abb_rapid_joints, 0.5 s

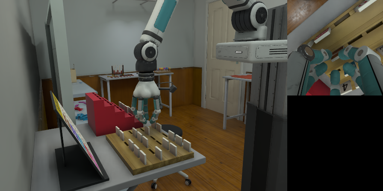R joints -21 48 104 -1 28 0, 541 187 60, 0 -1 -100, 93 37 0, 29, tips 0 -22 146, 22 -7 147, 13 18 147, -13 19 147, -21 -7 147. Torso joints 879. Camera 596 968 324, -5 -98 -22, -100 6 -3
MoveAbsJ [-21.3,48.0,104.0,-0.7,27.8,0.1], vmax, fine, tool0;
g_MoveTo 29.2;
Set_thumb [0.0,-22.3,146.3];
Set_index [21.7,-6.7,147.0];
Set_middle [13.1,18.4,146.6];
Set_ring [-13.4,18.7,146.6];
Set_little [-21.5,-6.9,147.0];
Set_torso [879.4];

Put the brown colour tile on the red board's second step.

MoveAbsJ [-21.6,49.3,103.6,-0.3,26.9,0.1], vmax, fine, tool0;
g_MoveTo 29.4;
Set_thumb [0.0,-22.3,146.1];
Set_index [21.7,-6.6,147.0];
Set_middle [13.1,18.1,146.6];
Set_ring [-12.8,17.9,146.7];
Set_little [-21.4,-6.7,147.0];
